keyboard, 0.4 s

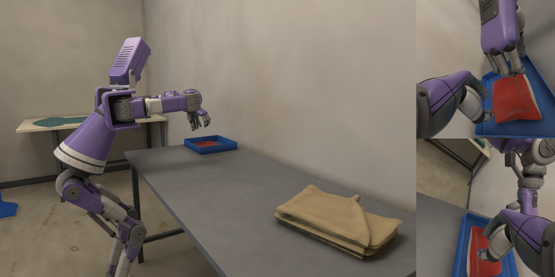R -99 331 1758, 17 98 -8, 1 8 100, 30, tips 15 24 124, 21 70 125, 4 70 125, -13 70 122. L -38 331 1873, 20 97 10, -76 9 65, 30, tips 15 -25 124, 21 -70 125, 4 -70 125, -13 -69 122. Base. Camera 1273, 0 22 98, 100 1 0

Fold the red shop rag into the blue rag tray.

R> d1 r3 s25 e3 z30 thumb 0 -18 0 index 0 17 0 middle 0 16 0 ring -1 17 0 L> a13 r5 s4 k1 z30 thumb 0 18 0 index 0 -17 0 middle 0 -17 0 ring 0 -15 0
